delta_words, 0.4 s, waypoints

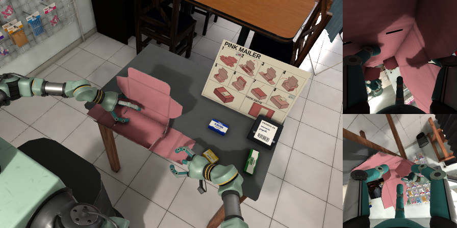R 94 880 435, -63 57 54, -73 -67 -15, 57, tips 0 -37 146, 31 18 147, -32 18 146. L -119 900 697, 83 55 5, -7 2 100, 103, tips 0 62 147, 48 -27 146, -54 -31 147. Base. Camera 1753, 6 80 60, 100 -7 0

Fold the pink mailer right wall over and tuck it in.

R right 1 down 52 near 47 tipnear 3 cw 12 tipleft 15 open 1t500500500i500500500m500500500 L left 5 down 22 tipaway 1 tipleft 1 open 27t500497500i552492482m501501500 B500500500
